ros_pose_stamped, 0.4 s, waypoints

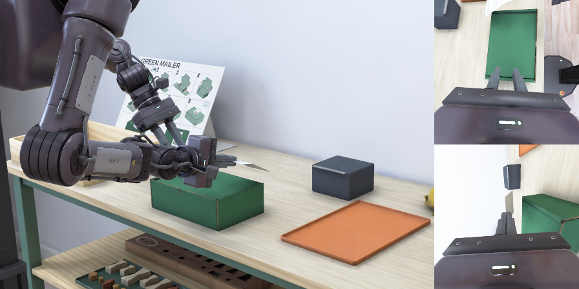R 444 -143 154, 97 0 -23, -23 0 -97, 0. L 465 67 145, 13 -58 -81, -99 2 -17, 27. Base. Camera -669 -1228 631, 68 68 -27, 70 -71 -4
right_pose: {position: {x: 0.4439, y: -0.1435, z: 0.1537}, orientation: {x: -0.553, y: 0.554, z: -0.441, w: 0.439}}
right_gripper: {position: 0.0000}
left_pose: {position: {x: 0.4652, y: 0.0669, z: 0.1448}, orientation: {x: 0.648, y: -0.695, z: 0.268, w: 0.158}}
left_gripper: {position: 0.0273}
base: {forward: 0.0000, left: 0.0000, turn_left: 0.000}

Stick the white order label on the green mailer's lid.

right_pose: {position: {x: 0.4149, y: -0.0634, z: 0.1343}, orientation: {x: -0.552, y: 0.554, z: -0.442, w: 0.439}}
left_pose: {position: {x: 0.4658, y: 0.0668, z: 0.1446}, orientation: {x: 0.647, y: -0.697, z: 0.269, w: 0.153}}
